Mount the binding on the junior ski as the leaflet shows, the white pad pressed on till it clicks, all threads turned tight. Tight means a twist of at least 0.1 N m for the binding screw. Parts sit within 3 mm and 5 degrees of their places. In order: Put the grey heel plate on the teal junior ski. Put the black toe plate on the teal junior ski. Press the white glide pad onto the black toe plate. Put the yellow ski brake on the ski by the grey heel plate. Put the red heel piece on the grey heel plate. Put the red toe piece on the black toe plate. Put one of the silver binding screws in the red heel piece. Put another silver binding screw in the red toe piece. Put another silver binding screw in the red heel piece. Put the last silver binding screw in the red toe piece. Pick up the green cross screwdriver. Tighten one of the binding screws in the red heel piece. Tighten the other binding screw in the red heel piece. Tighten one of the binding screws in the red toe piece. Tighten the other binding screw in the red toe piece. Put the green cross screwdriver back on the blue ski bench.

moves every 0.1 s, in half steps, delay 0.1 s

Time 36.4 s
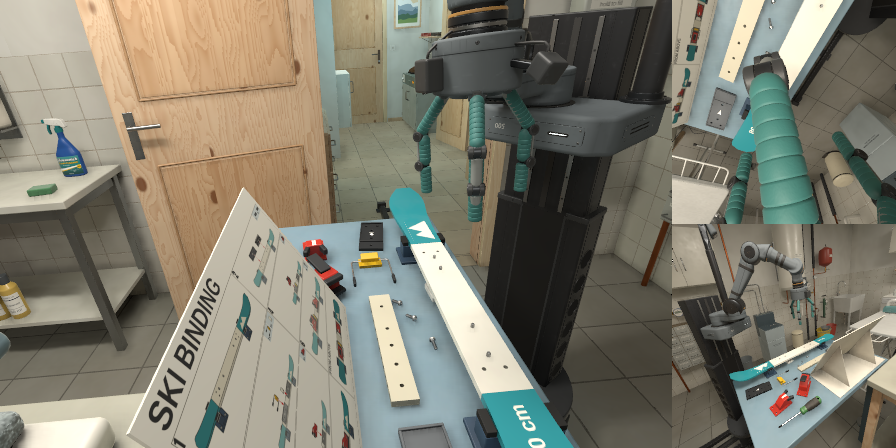C526 R542550368504600492527507596128e563454422

hold
hold
hold
hold
hold
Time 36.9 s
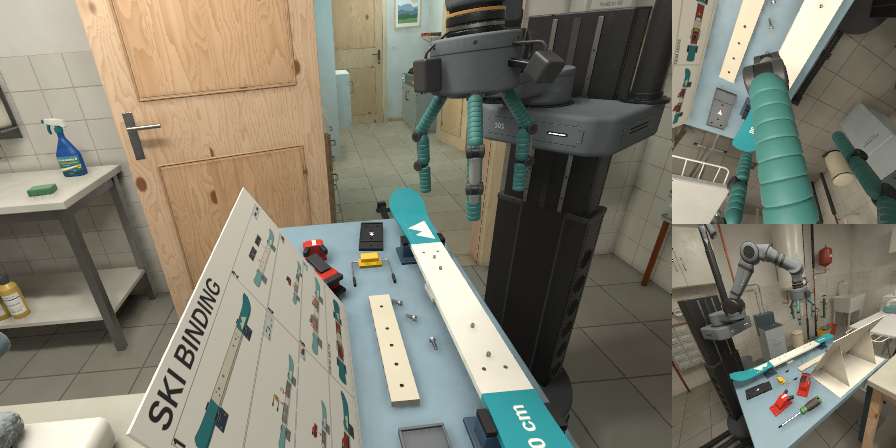C526 R542550368505600491527507596128e563454423

hold
hold
R500508500e500508500
R500522500e500524500
R500538500e500538500
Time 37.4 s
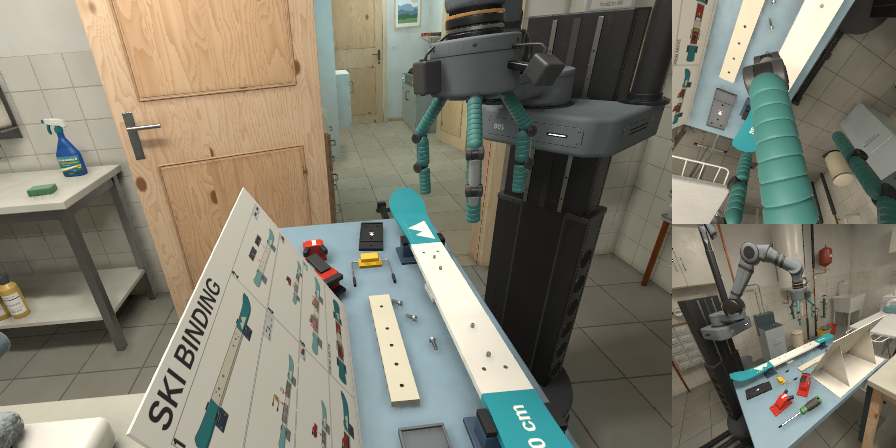C526 R542553368505600491527507596128e563456423

R500546500e500544500
R500544500e500544500
R500534500e502536501
R500516500e502520501
hold
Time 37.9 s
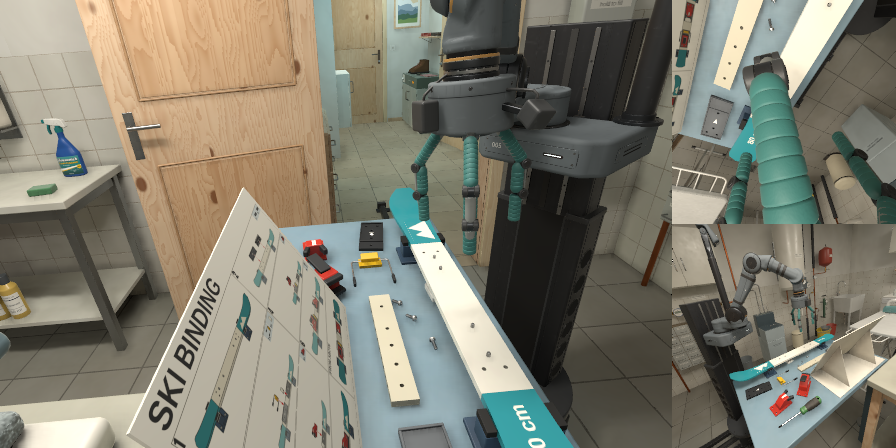C526 R542562368505600491527507596128e563466423

hold
hold
hold
R494498479494496501496
R485494456486492501489
R476490431479490501500
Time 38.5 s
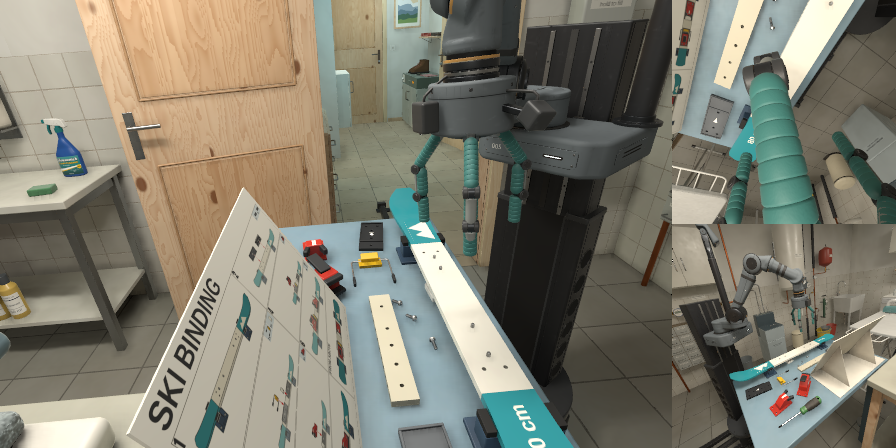C526 R542562366504599490526509596127e563466422

R469490415473488501486
R467492405469484503500
R465496401466484506487
R465502398466486506500
R465510401466486506490
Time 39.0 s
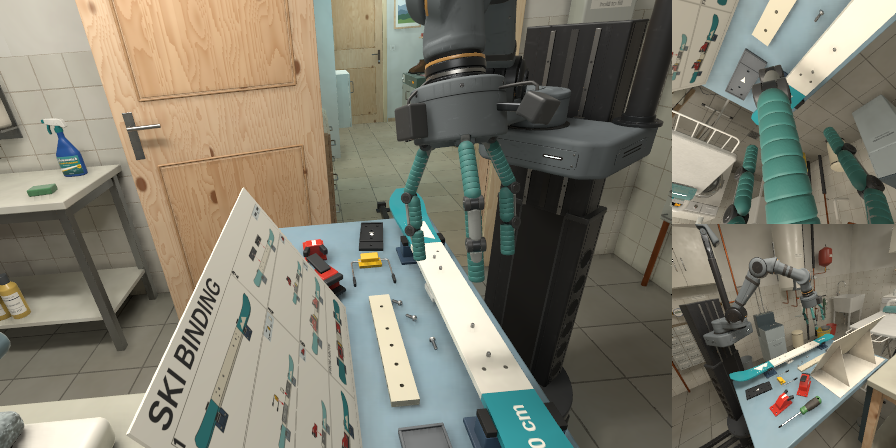C526 R533560341505593465512534593102e556474415

R467532411468486507500
R471554422471490507494
R479574441478492505500
R485588456483494504497
R487594463486496504500
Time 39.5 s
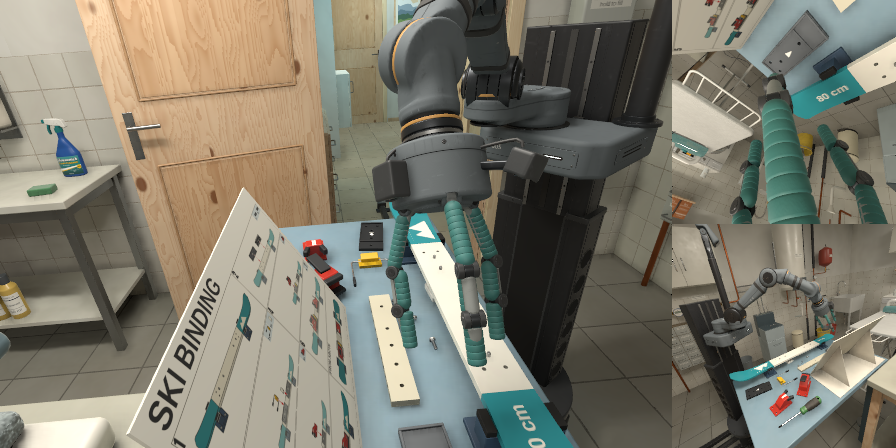C526 R527571322506584446501554584091e549486409

R487594469486498504500
R489592470488498505500
R490584474489498504497
R492566478490498502500
R494548485493498502500
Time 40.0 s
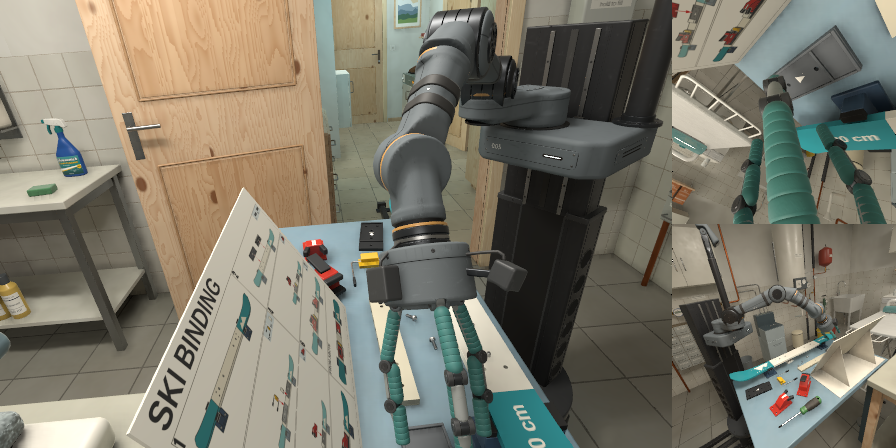C526 R523597312505578438496562578086e544510403

R495524493
R500508497
hold
hold
R498518499500498500500
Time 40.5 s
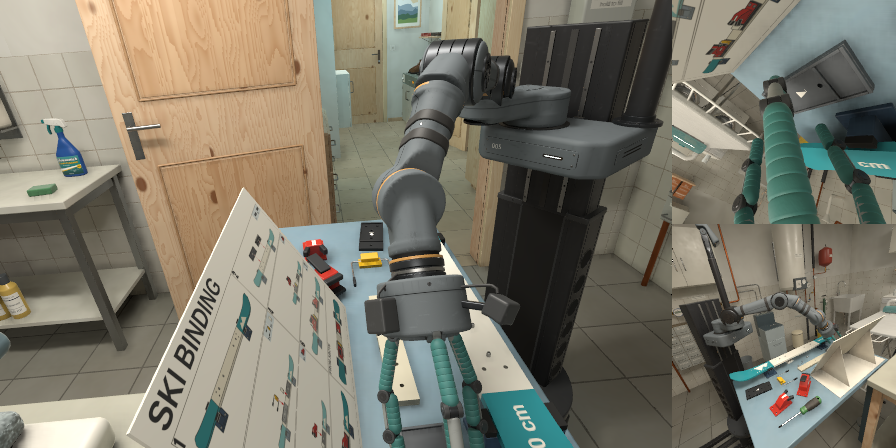C526 R523602311505577436495564577086e543514402

R498534499499494502500
R498536499
R498528499
R500514500
hold
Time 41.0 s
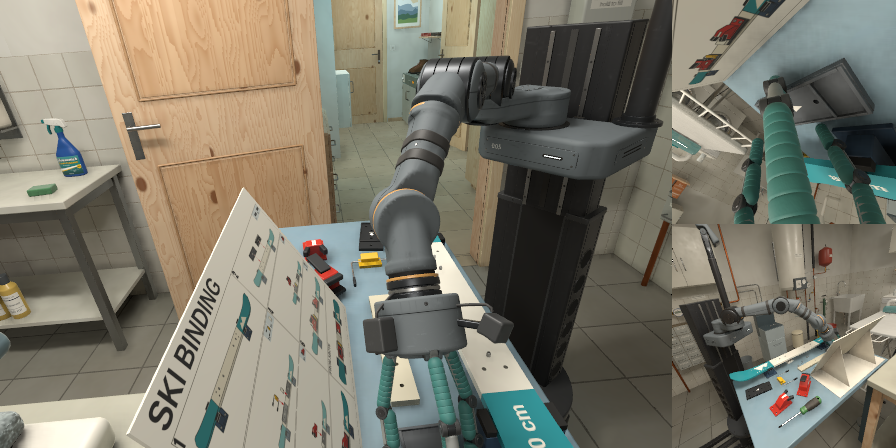C526 R522608310506577436492564576086e542521402

R500502500
R500502500500500500474
hold
hold
hold
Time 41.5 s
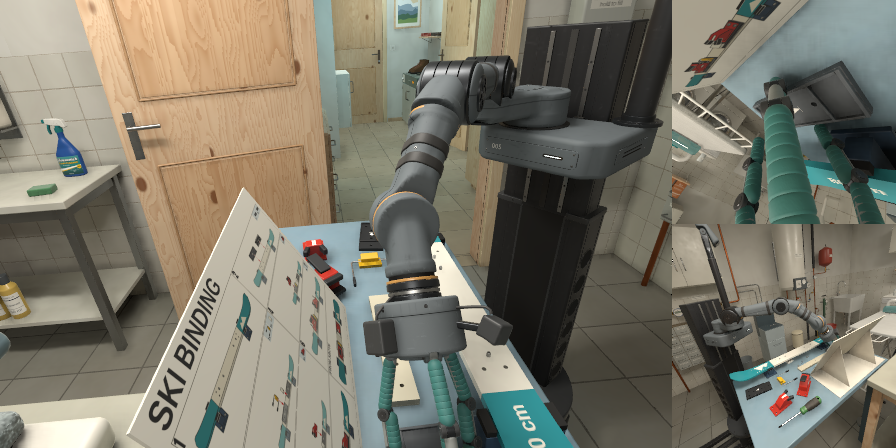C526 R523609311506577436492564576075e542521402

hold
hold
hold
hold
hold
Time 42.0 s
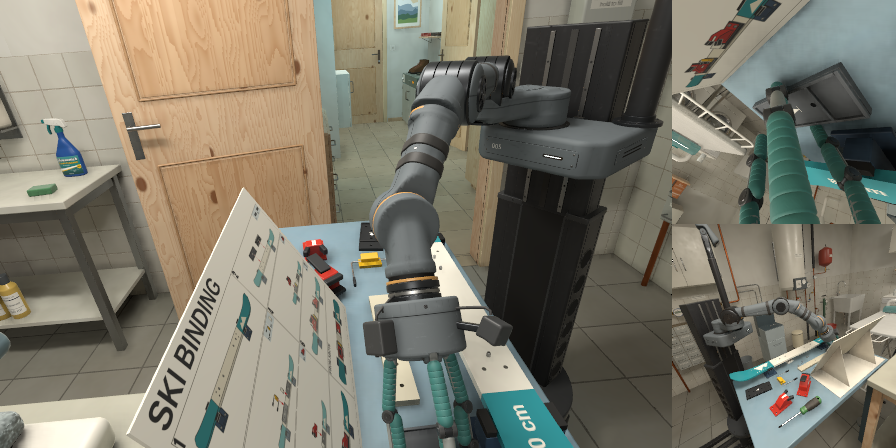C526 R522609311506576436492564576070e542521402

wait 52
R500478500
R502454504
R507430516
R515416528
R522410542501500498500
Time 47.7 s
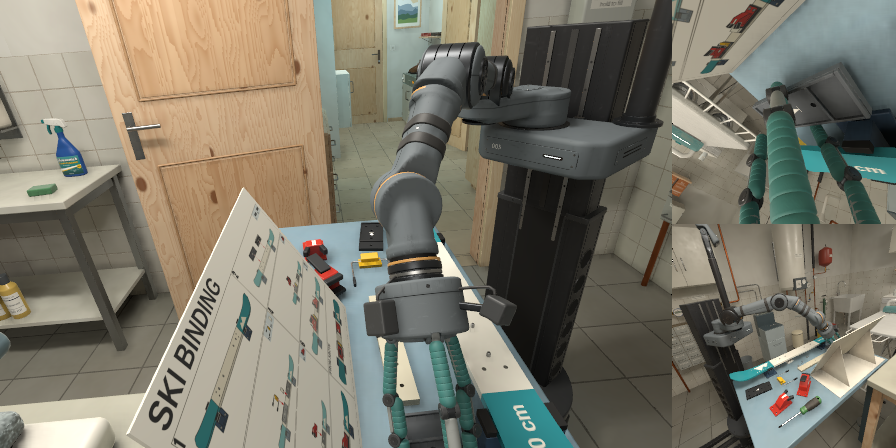C526 R523598313505576435492565576070e543508406

R529416553
R538436567501500498500
R546460582
R550480591501502498500e528462585
R550494593e529478587
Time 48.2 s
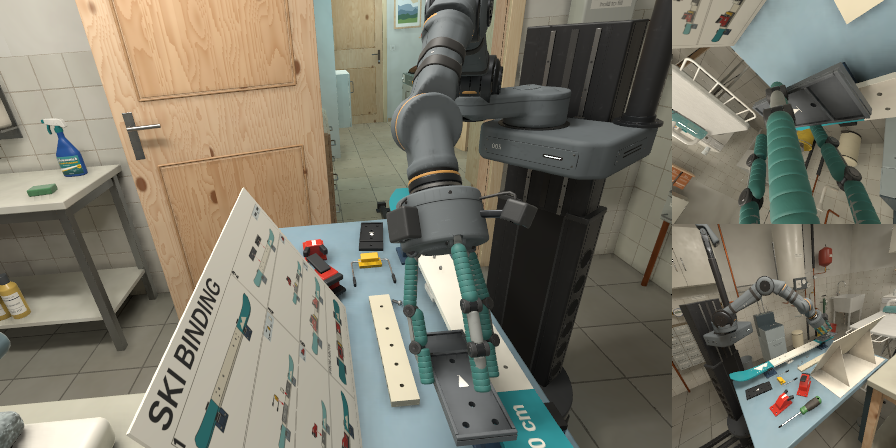C526 R532582327504576435493565576070e548492420

R551508595e529488581
R550520591503500497500
R544536578
R536552563
R523552538
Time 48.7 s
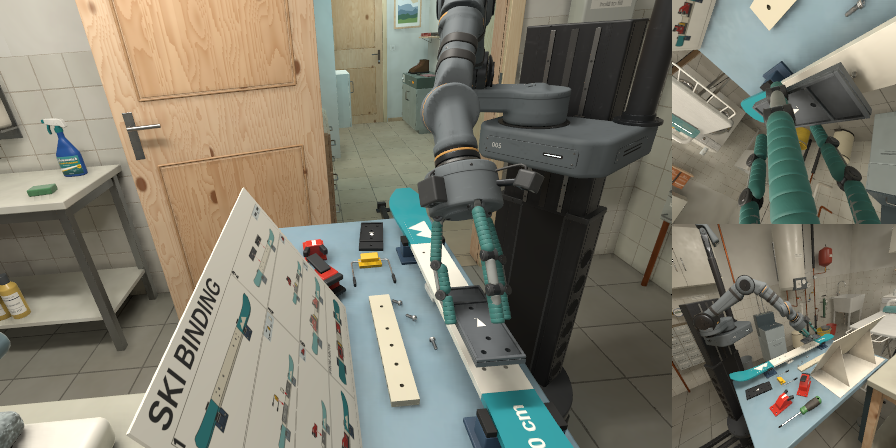C526 R544584351503577436495564576070e557490441

R510542516
R502524504
hold
hold
hold
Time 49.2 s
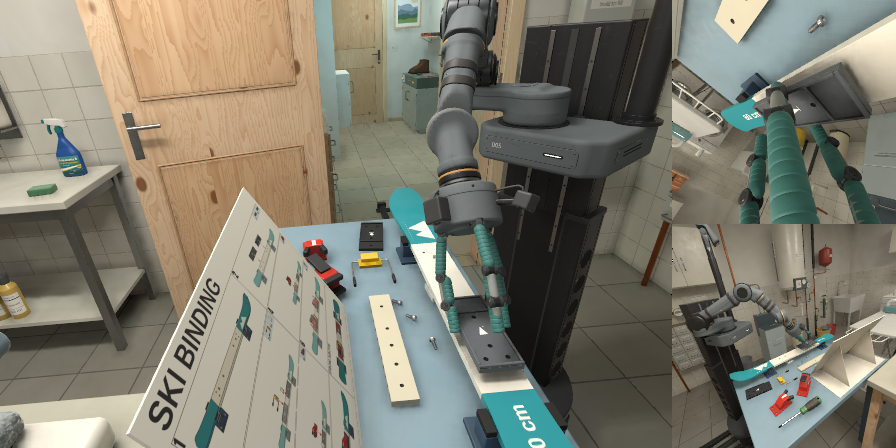C526 R547593356505577436495564577070e560497444

R500500500
hold
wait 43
R500506500499502502500
R500512503
R502512501
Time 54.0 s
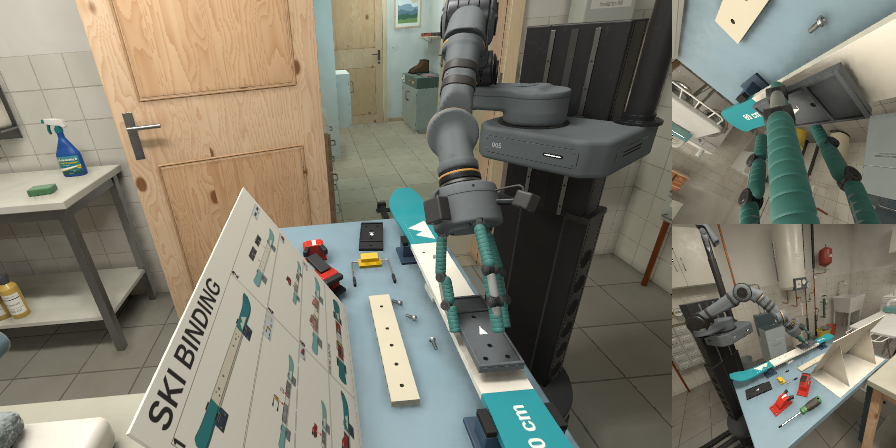C526 R547594356504577436495564577070e560497444

R500510500
R500510500
R500508500
hold
R500502500
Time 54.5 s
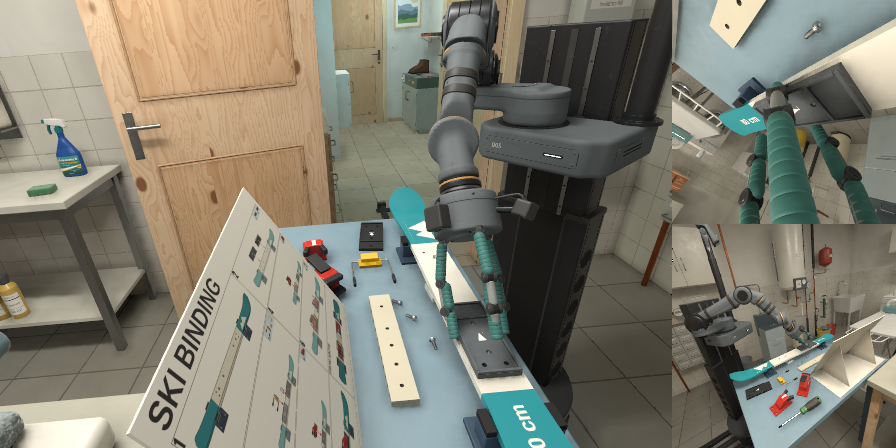C526 R548596356504577436495564576070e561500444

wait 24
R500502500
hold
hold
hold
hold
hold
hold
hold
hold
hold
hold
hold
hold
hold
hold
hold
hold
hold
hold
hold
hold
R500502500499500502512
hold
hold
hold
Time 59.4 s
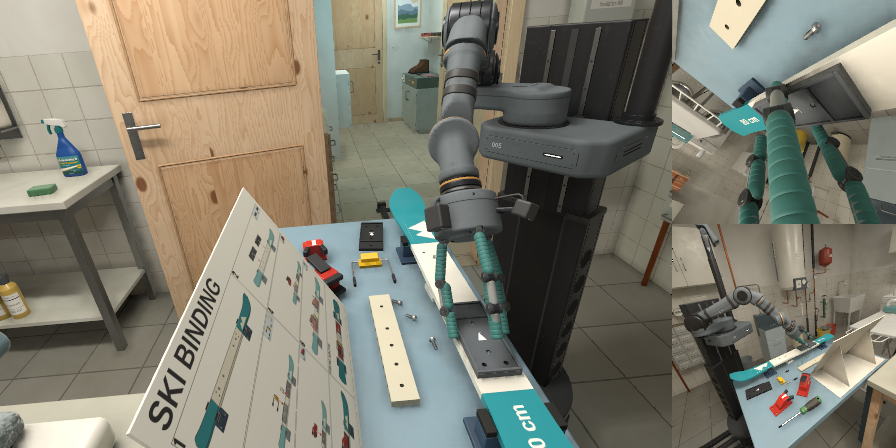C526 R548597357503576436495564576078e561501445

hold
hold
hold
R500496500
R499480502500498500500
R497462510503492503500
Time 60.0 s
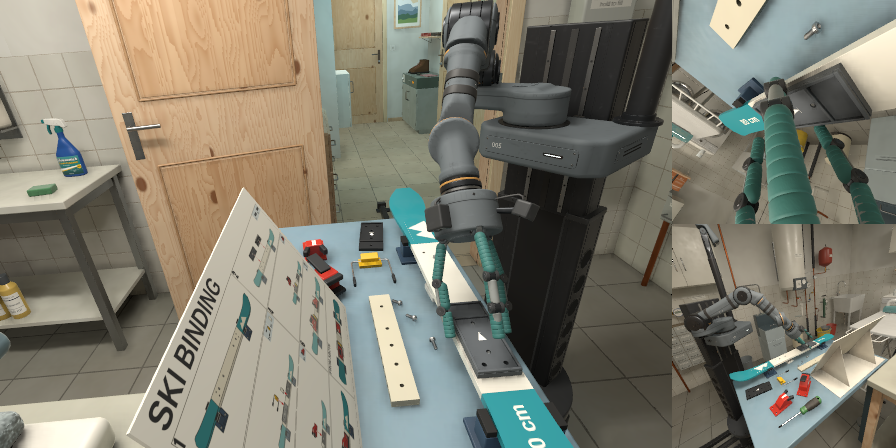C526 R548596357503576435495565576082e561499445

R488462539513474519500
R478472570523456532500
R472482591529442537500
R470492602531432538500
R470498605533426535500
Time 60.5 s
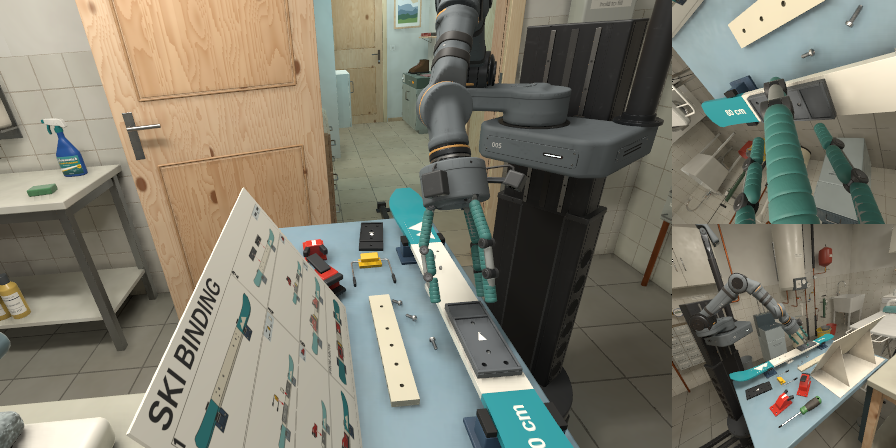C526 R543588372504586450454546576082e556481448

R469500607534424531500
R469502607535424527500
R469502607535422524500
R469502607534420518500
R468502608535420511503
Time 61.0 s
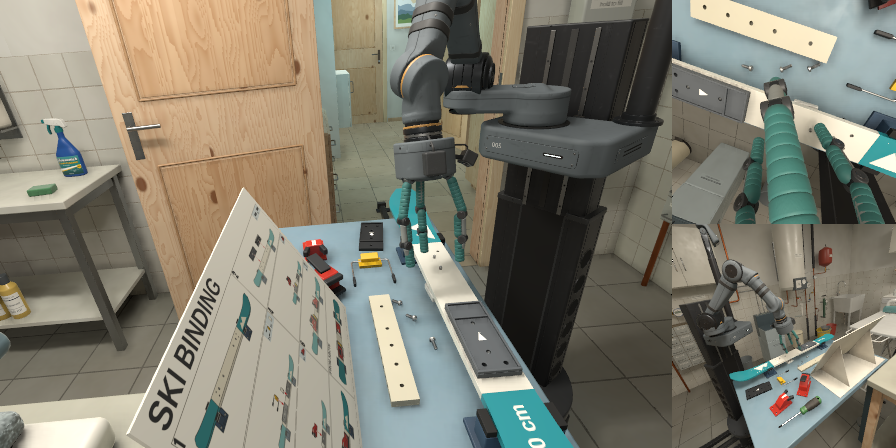C526 R536587397505597477408514537082e552473450

R466502607535420505500
R467504605534418500500
R469508607534418494500
R469514607533420491500
R469520607533420486500
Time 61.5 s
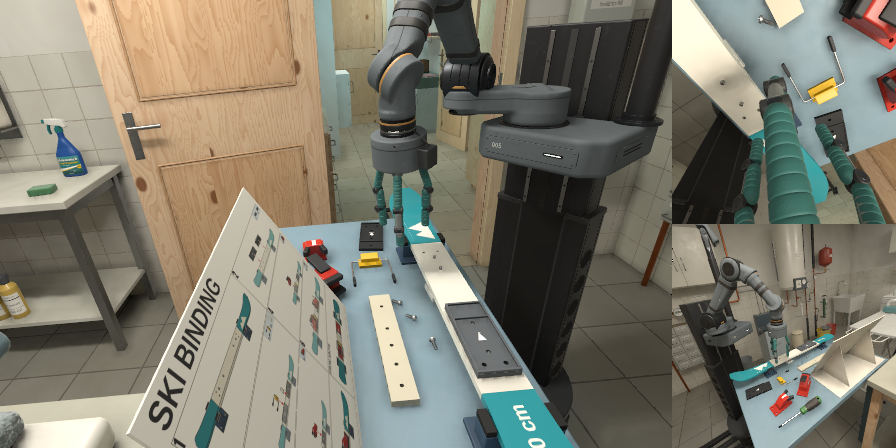C526 R526589429506599513409511459085e545473451

R469524604534422481500
R470530602532426477500
R471534598530428473500
R473538592530434470500
R475538583527442470500e461554481
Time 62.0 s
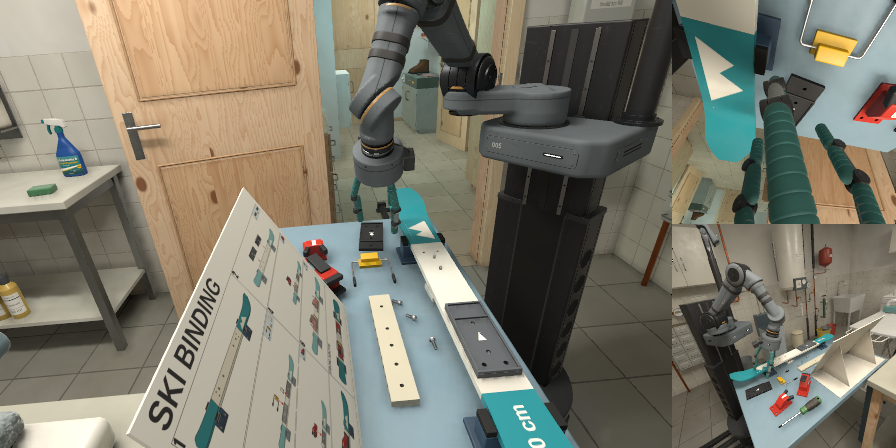C526 R519596456506590544460542419085e535482446

R482530563520458475500e472546493
R487520544513472485500e481534495
R494510523508484494500
hold
hold
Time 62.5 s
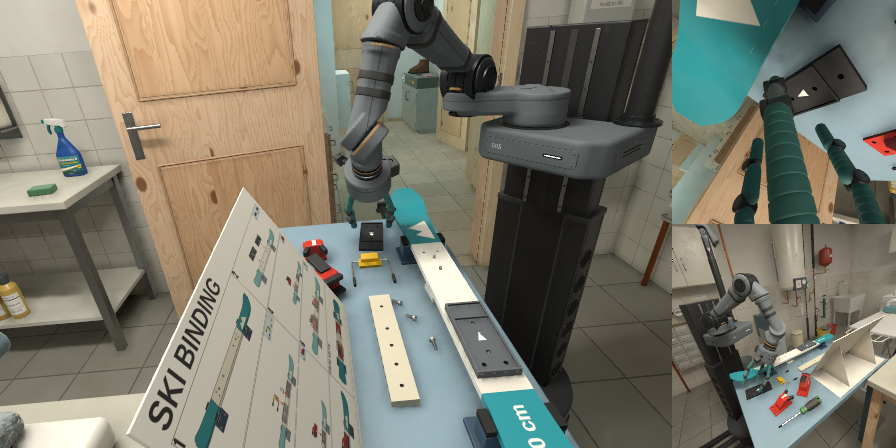C526 R515602468506582557492557418085e530489445

hold
R500518500
R500536500
R500538500
R500530500
